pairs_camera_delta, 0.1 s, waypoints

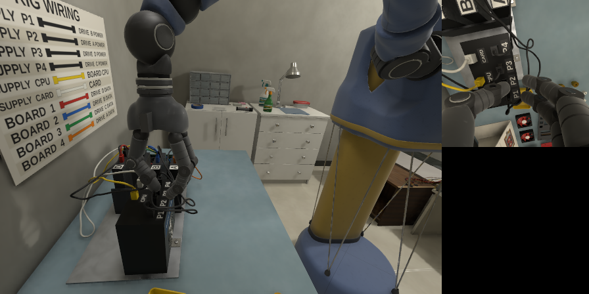R -116 76 402, -1 95 32, 99 6 -14, 18, tips 0 -20 176, 15 20 178, -15 20 178. Base. Camera 1231, 7 -91 -41

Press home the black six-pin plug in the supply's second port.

position x=-1 y=+4 z=+3 rotation rx=+0.1 ry=+0.1 rz=-0.2 grip=+4 thumb thumb_x=+0 thumb_y=-4 thumb_z=+2 index index_x=+0 index_y=+0 index_z=+0 middle middle_x=+0 middle_y=+0 middle_z=+0 | base forward=+0 left=+0 turn_left=+0.0
